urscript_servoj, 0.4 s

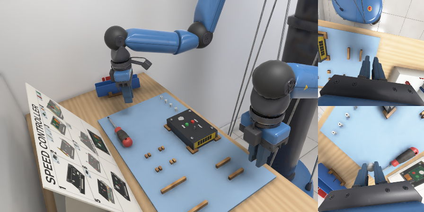R joints 4 16 93 0 -109 27, 527 -252 99, 0 -1 -100, 52 85 -1, 21. L joints -1 -5 118 0 -113 0, 391 213 95, 0 0 -100, 1 100 0, 12. Torso joints 730. Camera 774 460 566, -37 -73 -57, -85 52 -10
servoj([0.0773, 0.2807, 1.6160, -0.0056, -1.8985, 0.4698]) # right
rq_move(199) # right
servoj([-0.0100, -0.0900, 2.0605, -0.0025, -1.9710, 0.0027]) # left
rq_move(223) # left
set_torso([0.730])

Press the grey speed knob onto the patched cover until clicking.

servoj([-0.1164, 0.1718, 1.7645, -0.0022, -1.9351, 0.4749]) # right
rq_move(255) # right
